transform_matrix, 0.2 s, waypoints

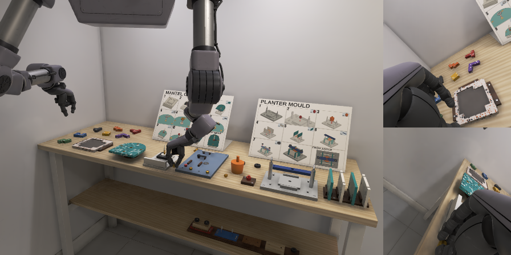R 184 -144 41, 4 9 -99, 48 87 10, 5, tips 15 34 125, 21 55 126, 5 54 126, -12 41 59, -27 38 54. L 361 320 222, 13 -4 -99, -96 26 -14, 12, tips 15 -27 124, 22 -65 125, 5 -43 74, -11 -40 66, -27 -38 59. Base. Camera -863 -114 511, 95 -9 -28, -9 -100 2
right matrix: -0.878 0.477 0.042 0.184 0.479 0.873 0.094 -0.144 0.008 0.103 -0.995 0.041; gripper: 0.005; thumb: 0.015 0.034 0.125; index: 0.021 0.055 0.126; middle: 0.005 0.054 0.126; ring: -0.012 0.041 0.059; little: -0.027 0.038 0.054
left matrix: -0.258 -0.957 0.131 0.361 -0.966 0.256 -0.037 0.320 0.002 -0.136 -0.991 0.222; gripper: 0.012; thumb: 0.015 -0.027 0.124; index: 0.022 -0.065 0.125; middle: 0.005 -0.043 0.074; ring: -0.011 -0.040 0.066; little: -0.027 -0.038 0.059
base: 0.000 0.000 0.000

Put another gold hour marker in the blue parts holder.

right matrix: -0.878 0.477 0.042 0.184 0.478 0.873 0.095 -0.144 0.009 0.103 -0.995 0.079; gripper: 0.000; thumb: 0.016 0.044 0.122; index: 0.021 0.051 0.125; middle: 0.005 0.048 0.124; ring: -0.012 0.042 0.058; little: -0.027 0.038 0.053
left matrix: -0.258 -0.957 0.131 0.361 -0.966 0.256 -0.036 0.320 0.001 -0.136 -0.991 0.222; index: 0.021 -0.066 0.125; ring: -0.011 -0.040 0.065
